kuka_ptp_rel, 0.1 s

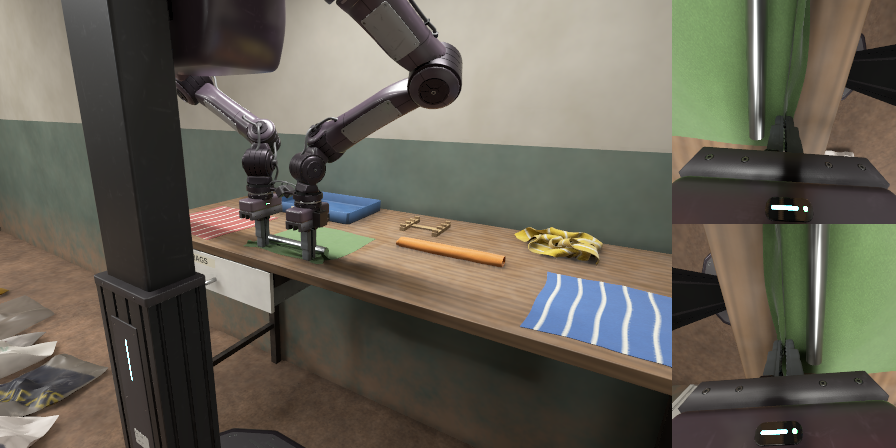R joints 48 28 -108 100 -56 -42 65, 243 -76 863, 0 0 -100, 100 1 0, 6. L joints 51 28 -110 100 -55 -40 66, 248 80 863, 0 0 -100, -100 -1 0, 2. Torso joints 945. Base. Camera -459 -627 1202, 80 54 -28, 56 -83 0

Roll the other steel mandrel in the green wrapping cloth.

R: PTP_REL {A1 0.10, A2 0.04, A3 0.11, A4 -0.15, A5 -0.03, A6 0.44, A7 -0.29}
R: GRIP(0.0)
L: PTP_REL {A1 0.03, A2 -0.01, A3 0.04, A4 -0.06, A5 -0.02, A6 0.06, A7 -0.04}
L: GRIP(5.0)
